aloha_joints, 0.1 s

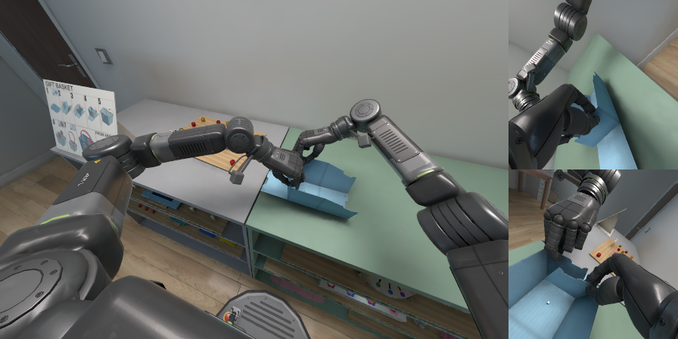R joints 78 9 -61 51 109 -82 -62, 537 46 103, -14 21 -97, -17 96 23, 0, tips 17 39 124, 26 49 125, 8 50 125, -10 43 56, -22 42 51. L joints 76 48 -74 115 89 -49 -30, 435 56 101, 26 -17 -95, -2 98 -18, 0, tips 15 -42 123, 17 -52 125, 7 -51 124, -10 -43 56, -22 -42 51. Torso joints 278. Base. Head 22 44. Camera 95 32 509, 63 27 -73, 37 -93 -2
[1.324, 0.844, -1.285, 2.015, 1.557, -0.854, -0.529, 0.00, 0.015, -0.042, 0.123, 0.017, -0.052, 0.125, 0.007, -0.051, 0.124, -0.010, -0.043, 0.056, -0.022, -0.042, 0.051, 1.367, 0.150, -1.071, 0.887, 1.906, -1.425, -1.087, 0.00, 0.017, 0.039, 0.124, 0.026, 0.049, 0.125, 0.008, 0.050, 0.125, -0.010, 0.043, 0.056, -0.022, 0.042, 0.051, 0.278, 0.000, 0.000, 0.000, 0.378, 0.764]

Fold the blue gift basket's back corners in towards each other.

[1.348, 0.760, -1.265, 1.880, 1.782, -1.017, -0.880, 0.00, 0.018, -0.066, 0.112, 0.019, -0.037, 0.119, 0.005, -0.043, 0.119, -0.010, -0.043, 0.056, -0.021, -0.042, 0.051, 1.366, 0.150, -1.071, 0.888, 1.907, -1.426, -1.086, 0.00, 0.018, 0.066, 0.111, 0.019, 0.036, 0.119, 0.005, 0.040, 0.119, -0.010, 0.043, 0.056, -0.021, 0.041, 0.051, 0.278, 0.000, 0.000, 0.000, 0.378, 0.764]
